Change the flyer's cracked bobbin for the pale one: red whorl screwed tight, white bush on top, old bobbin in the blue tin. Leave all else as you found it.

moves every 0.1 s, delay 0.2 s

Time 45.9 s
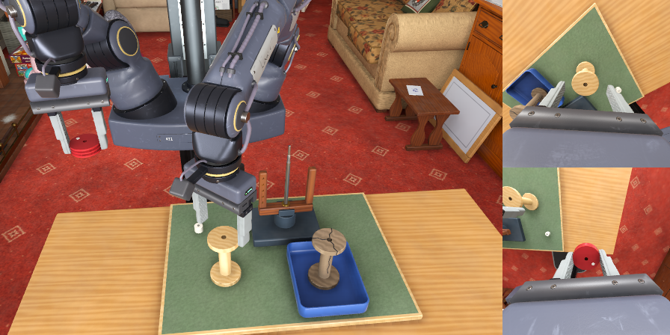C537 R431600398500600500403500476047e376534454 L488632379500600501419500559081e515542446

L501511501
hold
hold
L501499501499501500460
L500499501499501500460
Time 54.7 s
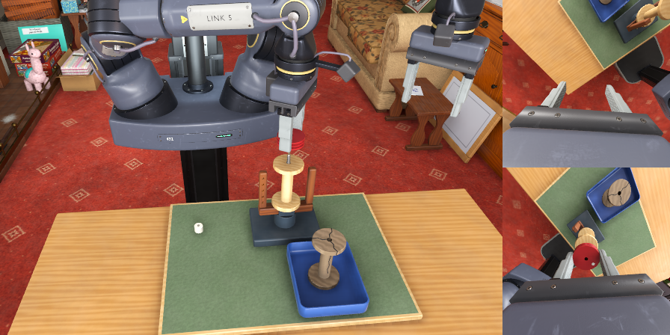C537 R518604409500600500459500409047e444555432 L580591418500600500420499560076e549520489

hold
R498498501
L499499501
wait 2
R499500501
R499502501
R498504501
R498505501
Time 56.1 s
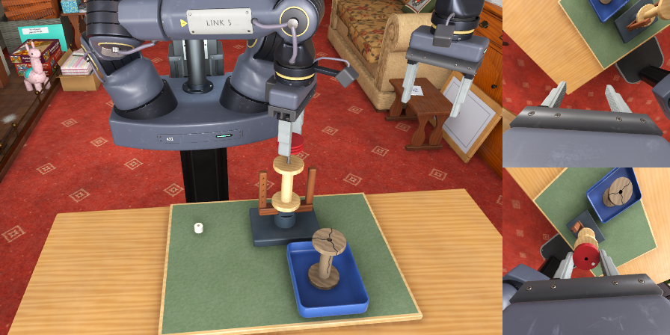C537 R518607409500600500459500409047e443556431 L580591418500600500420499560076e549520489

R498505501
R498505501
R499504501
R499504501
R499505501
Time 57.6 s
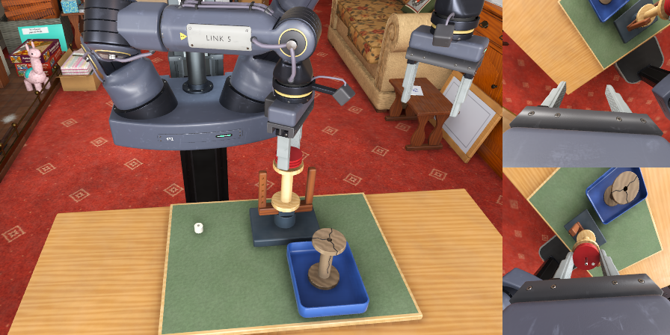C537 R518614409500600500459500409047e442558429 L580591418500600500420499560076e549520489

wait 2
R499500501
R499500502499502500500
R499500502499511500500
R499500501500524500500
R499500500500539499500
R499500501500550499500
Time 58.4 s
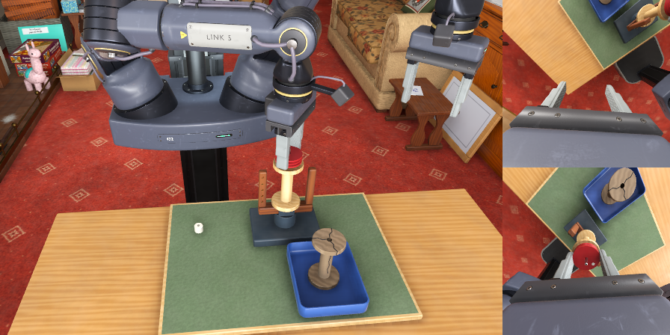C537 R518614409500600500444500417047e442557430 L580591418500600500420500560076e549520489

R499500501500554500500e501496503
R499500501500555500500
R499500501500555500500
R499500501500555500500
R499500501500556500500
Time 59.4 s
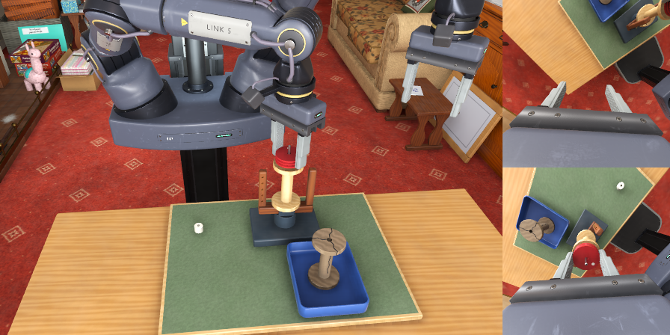C537 R518614409500600500448500585047e444549435 L580591418500600500420500560076e549520489

R499500501500556500500e503495506
R499500501500555499500
R499500501500557499500
R499500501500556500500
R499500501500555500500
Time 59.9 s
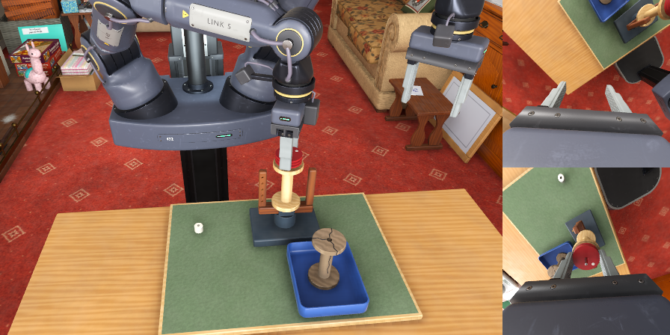C537 R518614409500600500547500588047e446545439 L580591418500600500420499560076e549520489

R499500501500556500500e504496506
R499500501500557500500
R499500501500556499500
R499500501499555500500
R499500501500556500500
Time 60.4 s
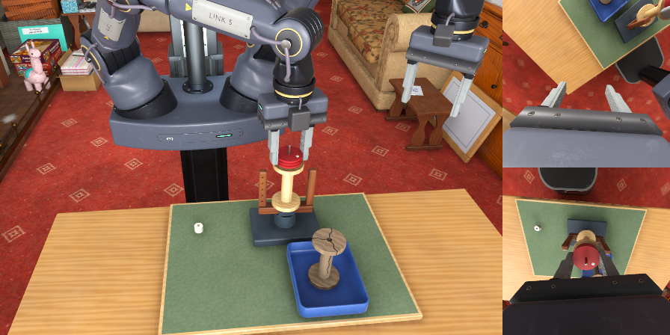C537 R518614409500600500600500505047e448541443 L580591418500600500420500560076e549520489

R499500501500556500500
R499500501500556499500e505497507
R499500501500555500500
R499500501500556500500
R499500501499557500500
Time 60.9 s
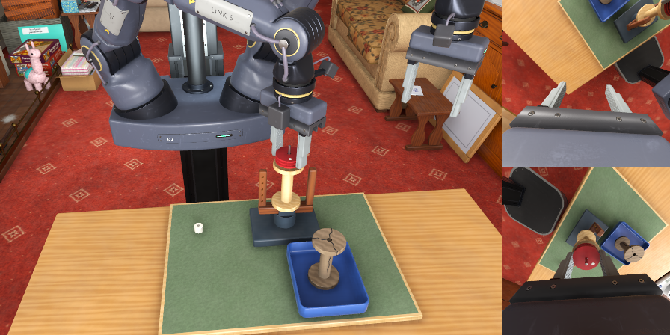C537 R518614409500600500556500417047e452539448 L580591418500600500420499560076e549520489

R499500501499555500500
R498500501500548500500
R498500501500540499500
R499500501500529500500
R499500501500519500511
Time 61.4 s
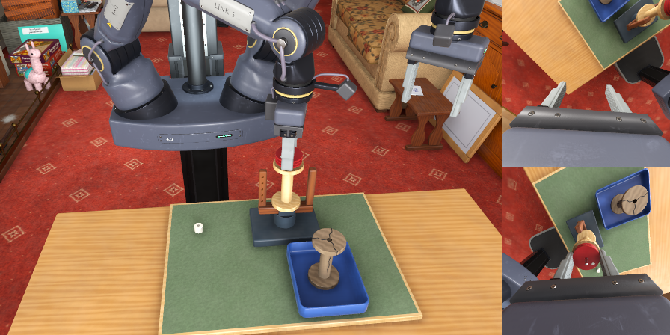C537 R518614409500600500468500405047e455536454 L580591418500600500420500560076e549520489

R499500501500509500500
hold
hold
hold
hold
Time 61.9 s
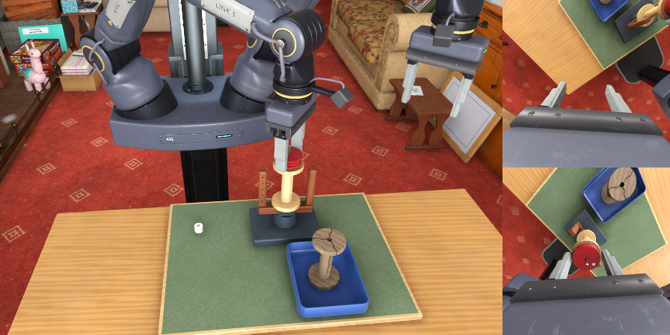C537 R518614409500600500452500412058e456536455 L580591418500600500420499560076e549520489

R499499501500488500500
R499499501500475500500
R499499501500461500500
R498499500500450500500
R498499500500446500500
R499499501500444500500
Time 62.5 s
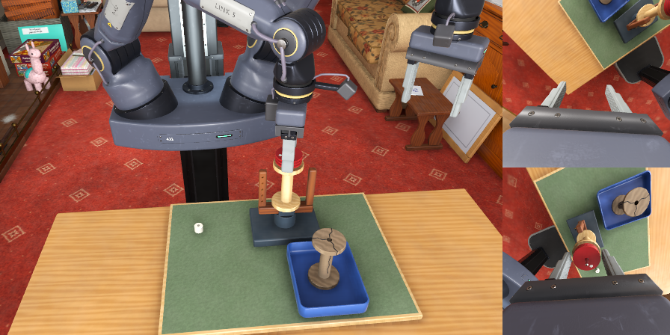C537 R518614409500600500503500400058e455537452 L580591418500600500420500560076e549520489

R499499501500444500500
R499500501500445500500e492506487
R499500501500444500500
R498499501500443500500
R499499501500444500500
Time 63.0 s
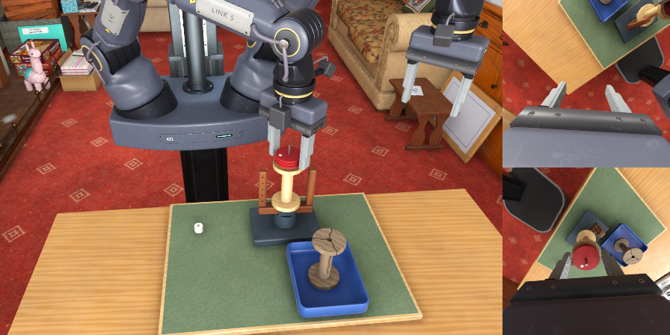C537 R518614409500600499587500451058e451539447 L580591418500600500420500560076e549520489

R499499501500444500500
R499500501500443500500
R498499501500444500500
R498499501500444500500e495509489
R499499501500444500500
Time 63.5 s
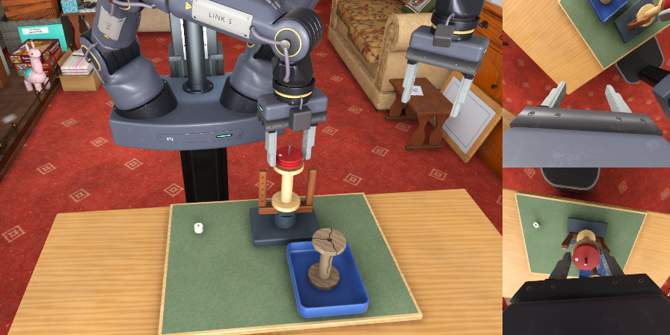C537 R518614409500600500587500550058e447542442 L580591418500600500420499560076e549520489

R499500501500445500500
R499499501499444500500
R499499501499444500500
R499499501500444501500e498511491
R499500501500444501500
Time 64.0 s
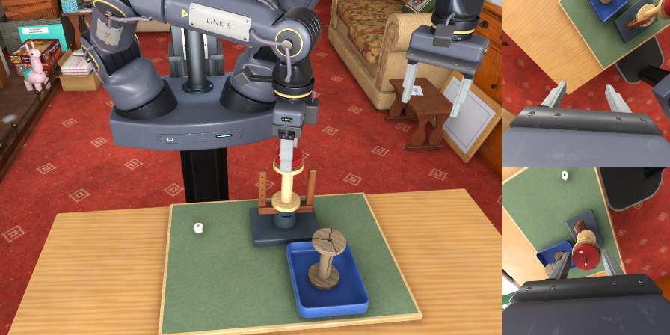C537 R518614409501600499502501600058e445546438 L580591418500600500420500560076e549520489

R499500500500445500500
R499499501500444500500
R498499501500444500500
R498499501500443500500
R499499501500445500500e497510493
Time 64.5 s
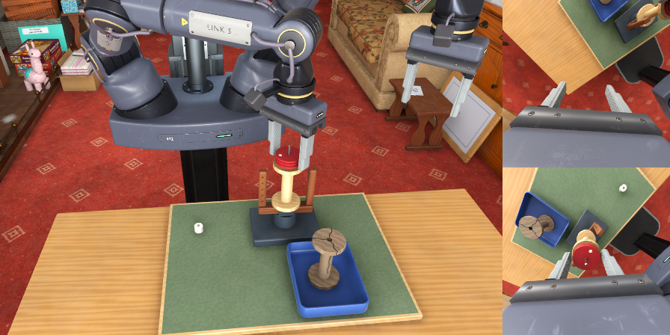C537 R518614409500600500415500552058e444550434 L580591418500600500420500560076e549520489

R499499501500444499500
R499499501500443500500
R499499501499444500500
R499499501500445500500e499510495
R499500501500452500500
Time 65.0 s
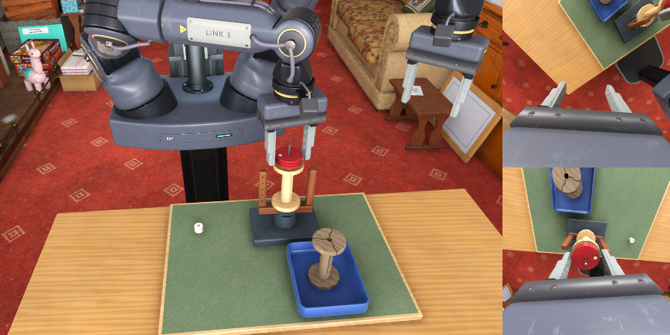C537 R518614409500600499411500454058e442554431 L580591418500600500420500560076e549520489

R499500501500460500500
R499499501500471500500
R499499501500481500500
R499499501500491500500
hold
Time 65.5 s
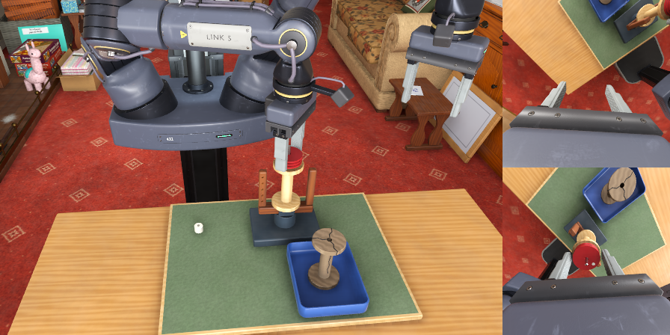C537 R518614409500600500457500410058e442557430 L580591418500600500420500560076e549520489

hold
R498499501500500500460
R498499500500500500460
R499499500500500499460
hold
R499500501499500500490
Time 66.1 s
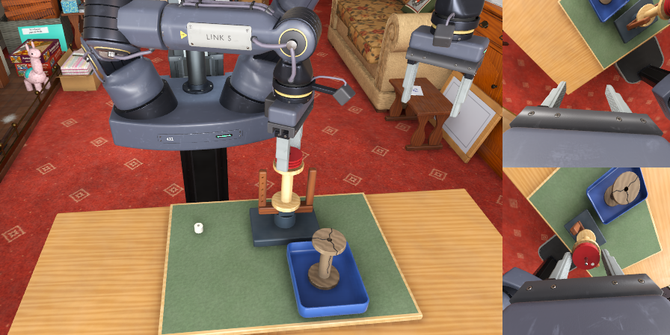C537 R518614409500600500460500408049e442557430 L580591418500600500420500560076e549520489

R499500501499500500490
R499500501500502500490
R499500501500512500500
R499500501500524500500
R499500501500539499500e500498501
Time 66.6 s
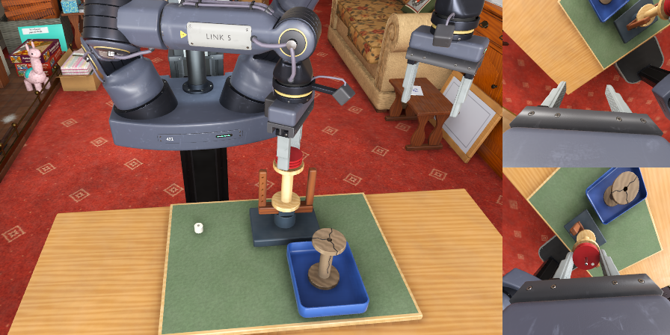C537 R518614409500600500454500411048e442556430 L580591418500600500420500560076e549520489

R499500501500551499500
R499500501500554500500
R499500501500555500500
R499500501500556500500e501495504
R499500501500555499500
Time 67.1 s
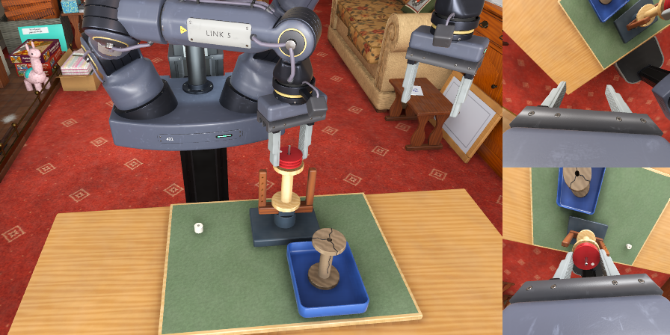C537 R518614409500600500402500480048e443553432 L580591418500600500420499560076e549520489

R499500501500556499500
R499500501500557500500
R499500501500556500500
R499500501500555500500e502496504
R499500501500555499500
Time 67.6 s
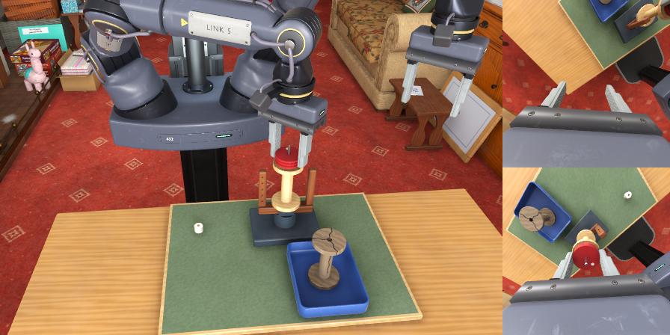C537 R518614409500600500432500574048e444549435 L580591418500600500420499560076e549520489

R499500501500556499500
R499500501500556500500
R499500501500556500500
R499500500500556500500
R499500501500556500500e504495506
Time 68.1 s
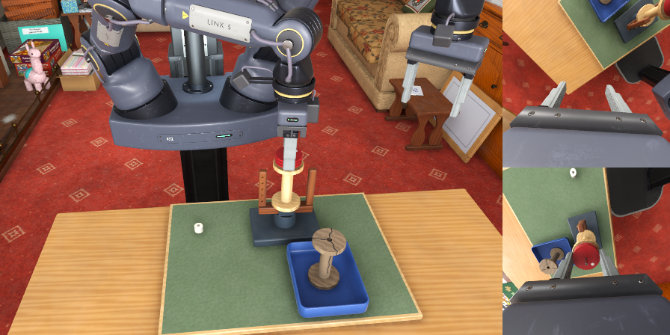C537 R518614409500600500528500596048e446545439 L580591418500600500420499560076e549520489

R498500501499557500500
R498500501499557500500
R499500501500556500500
R499500501500555500500
R499500501500557500500
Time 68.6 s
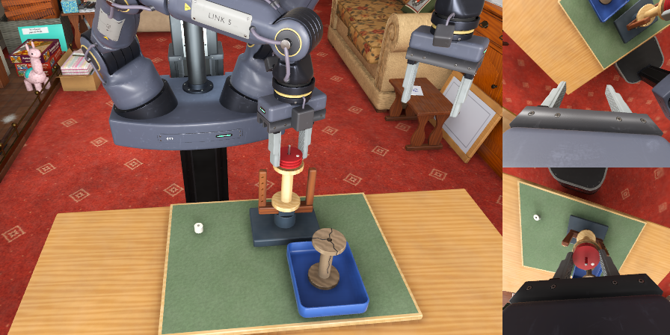C537 R518614409500600500596500526048e448541443 L580591418500600500420500560076e549520489

R499500501500555500500e505497507
R499500501500555500500
R499500501500555500500
R499500501500555500500
R499500501500556500500
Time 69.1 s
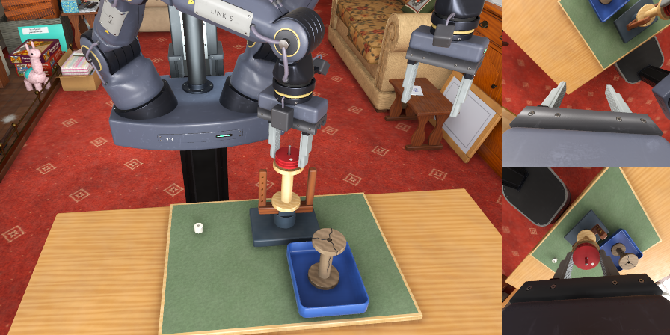C537 R518614409500600500571500430048e451539448 L580591418500600500420500560076e549520489

R499500501500557500500
R499500501500554500500
R499500501500549500500e505499506
R499500501500540500500
R499500501500529499500
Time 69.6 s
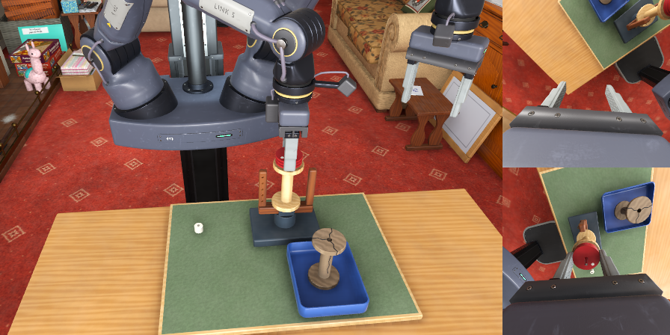C537 R518614409500600500481500402048e455537453 L580591418500600500420500560076e549520489

R499500501500518499510
R499500501500509500500
hold
hold
hold
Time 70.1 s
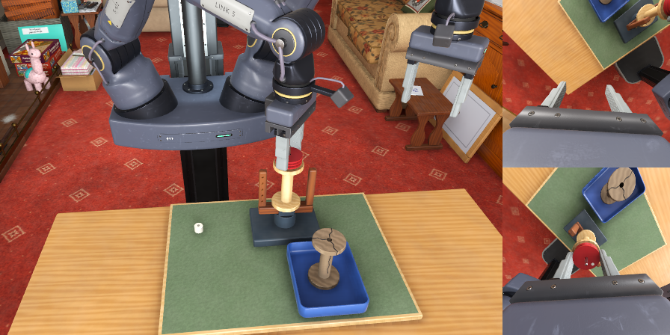C537 R518614409500600500451500413050e456536455 L580591418500600500420499560076e549520489

hold
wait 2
R499499501500488500500
R499499501500475500500
R499499501500461500500
R498499500500451500500
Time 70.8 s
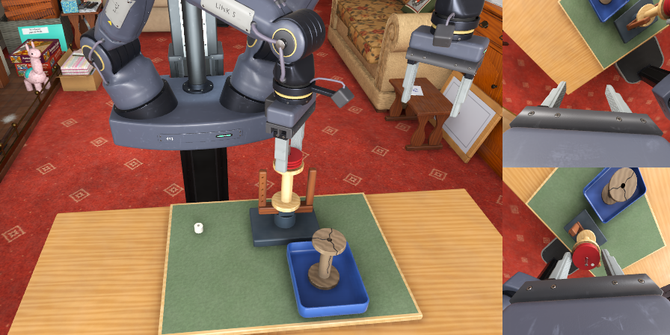C537 R518614409500600500463500407058e456537454 L580591418500600500420500560076e549520489

R498499501500445499500
R499499501500444499500
R499499501500443500500
R499500501499443500500
R499499501500444500500e493507488
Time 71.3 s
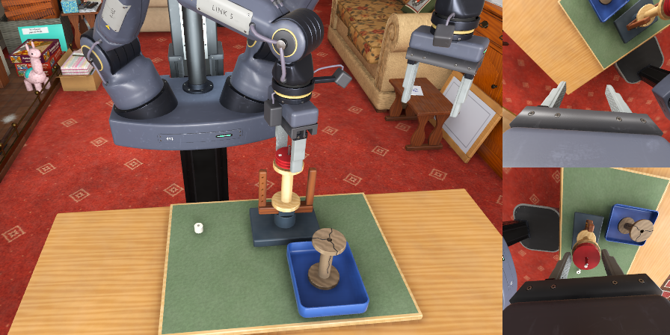C537 R518614409501600500552500414058e452538449 L580591418500600500420500560076e549520489

R498499501500444500500
R498500501500444500500
R499499501500444500500
R499499501500445500500
R499499501499443500500
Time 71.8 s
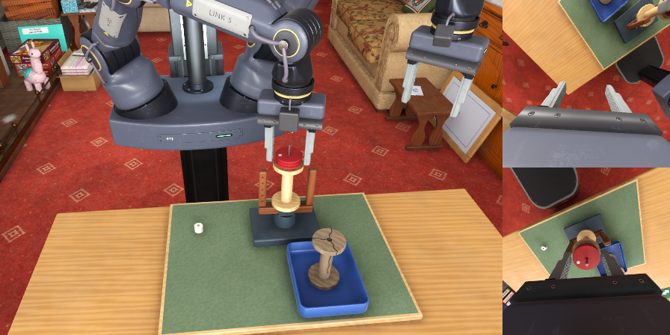C537 R518614409500600500600500500058e448541444 L580591418500600500420500560076e549520489

R499500501499444500500e495509490
R499500501500444500500
R499500500500444501500
R499499501500443500500
R499499501500444500500
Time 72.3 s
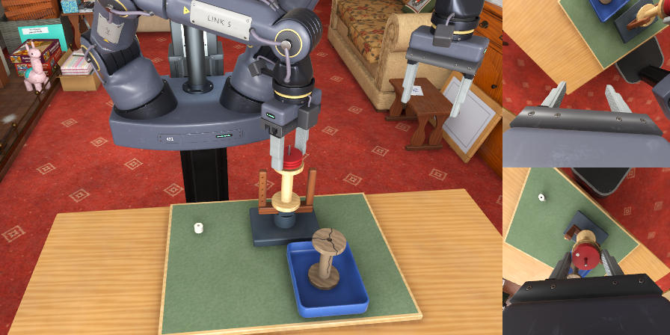C537 R518614409500600500551500586058e446545439 L580591418500600500420499560076e549520489

R498499501499444500500
R499499501499444500500e496510491
R499499501500444500500
R499499501500444500500
R499499501500444500500
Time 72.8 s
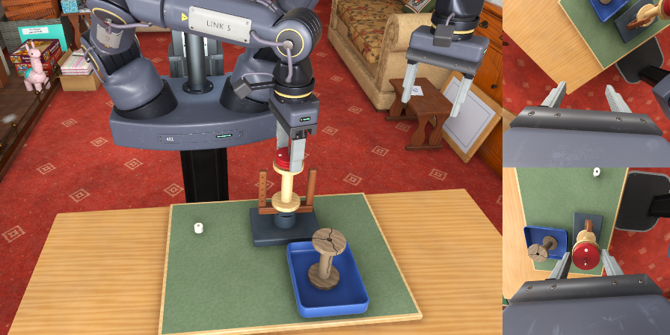C537 R518614409500600499452501588058e444549435 L580591418500600500420500560076e549520489

R499499501500444500500
R498500501500445500500
R498500501499445500500e498510493
R499499501499444500500
R499499501500443500500
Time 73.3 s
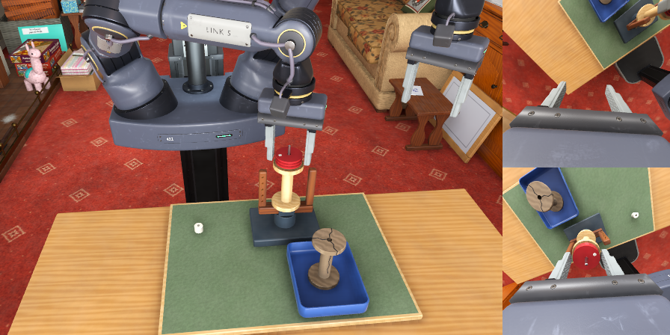C537 R518614409500600500400500505058e443553432 L580591418500600500420500560076e549520489

R499499501500446500500
R499500501500452500500
R499499501500460500500
R499499501500471500500
R499499501500482500500e500506497
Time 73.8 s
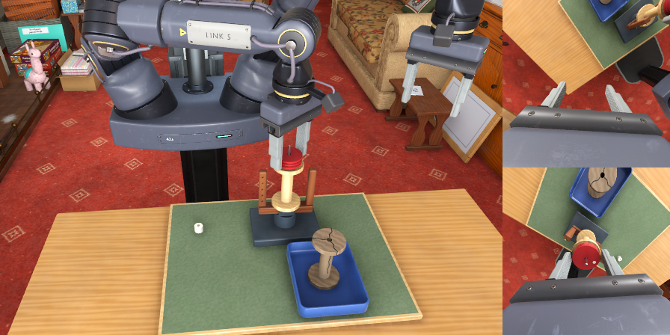C537 R518614409500600500439500420058e442556430 L580591418500600500420500560076e549520489

R499499501500492500500
R498499500500497500500
hold
R499499501500500500460
R499499501500500500460
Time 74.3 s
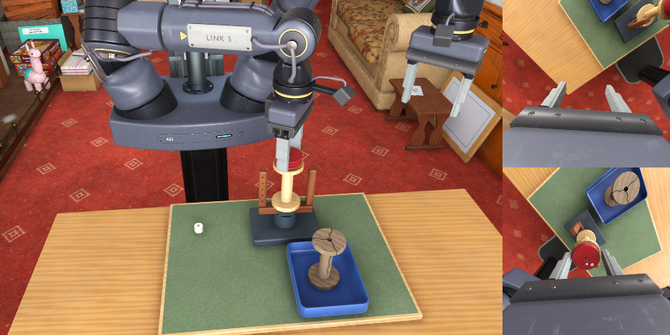C537 R518614409500600500460500408058e442557429 L580591418500600500420500560076e549520489

R499500501500500499460
hold
R499499501500500500460
R499499501500500500490
R499499501500502500490
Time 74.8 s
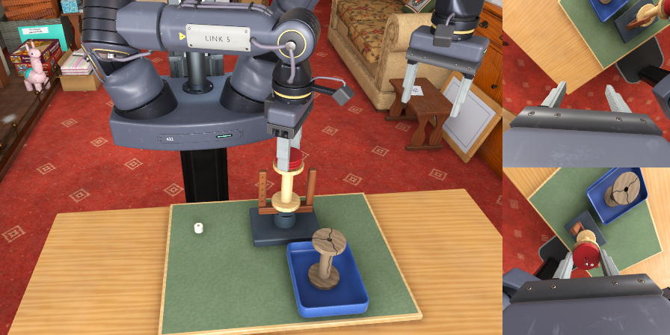C537 R518614409501600500460500408049e442557429 L580591418500600500420500560076e549520489

R499499501500512500490
R499499501500524500500
R499499501500537500500
R499499501500547500500
R499499501500552500500e501495503
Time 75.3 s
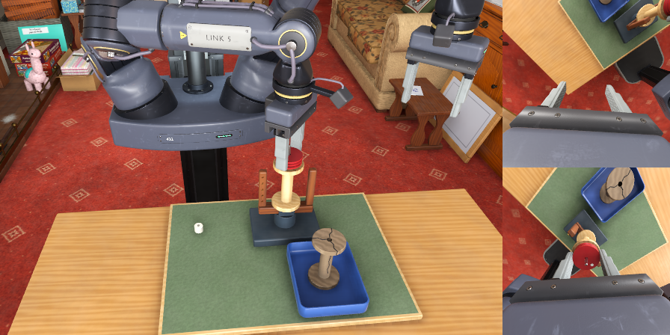C537 R518614409500600500439500421049e442556430 L580591418500600500420500560076e549520489

R499499501500553500500
R499499501500552500500
R499499501500552500500
R499499501500553499500
R499499501500552499500e501495504
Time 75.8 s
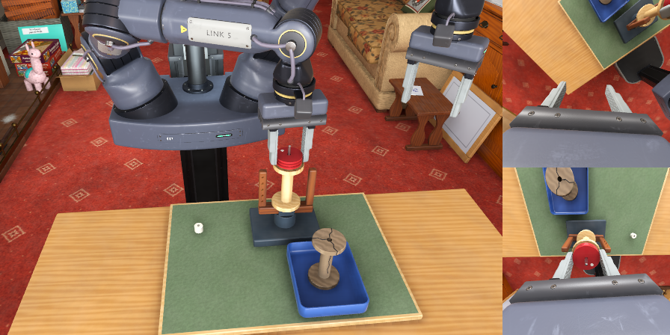C537 R518614409500600500400500504049e443552433 L580591418500600500420500560076e549520489

R499499501500552500500
R499499501500553500500
R499499501500553500500
R499499501500553499500e502494505
R499499501500552499500
